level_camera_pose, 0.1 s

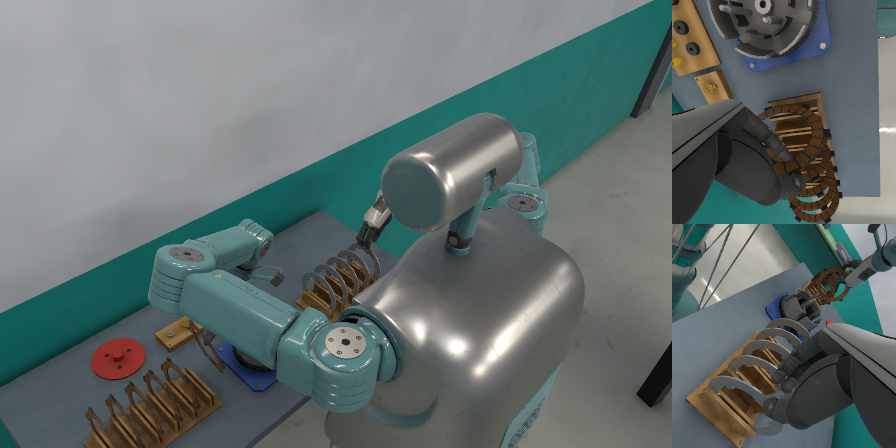R 181 986 1194, -9 99 9, -64 1 -77, 18, tips 15 30 124, 21 63 126, 4 63 125. L -178 945 795, -36 39 -85, 18 -86 -47, 8, tips 15 -30 124, 15 -62 125, 7 -44 63. Base. Camera 1142, 5 62 79, 100 -9 0
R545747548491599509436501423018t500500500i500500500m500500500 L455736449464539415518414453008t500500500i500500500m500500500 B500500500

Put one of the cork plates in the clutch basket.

L458733452467551421504417445000t502486496i502514495m500499500
